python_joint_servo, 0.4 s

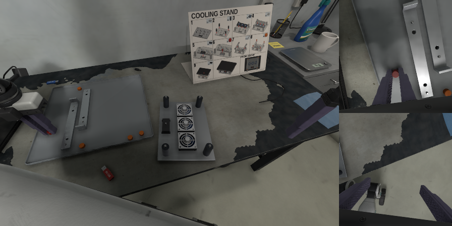R joints -26 132 28 116 -58 71 -140, 392 -295 168, 0 0 -100, 0 -100 0, 128. L joints 105 103 -112 112 -96 84 -147, 297 517 19, 0 0 -100, 39 -92 0, 17. Torso joints 206. Base. Head 15 52. Camera 143 19 468, 60 16 -78, 25 -97 0
right.servo_j([-0.459, 2.303, 0.489, 2.017, -1.004, 1.236, -2.448])
right.gripper.move(0.128)
left.servo_j([1.830, 1.804, -1.955, 1.956, -1.676, 1.472, -2.573])
left.gripper.move(0.017)
torso.move(0.206)
base.move(0.000, 0.000, 0.000)
head.move(0.253, 0.901)

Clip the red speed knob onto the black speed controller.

left.servo_j([1.848, 1.799, -1.872, 1.976, -1.641, 1.567, -2.551])
left.gripper.move(0.000)
head.move(0.252, 0.900)
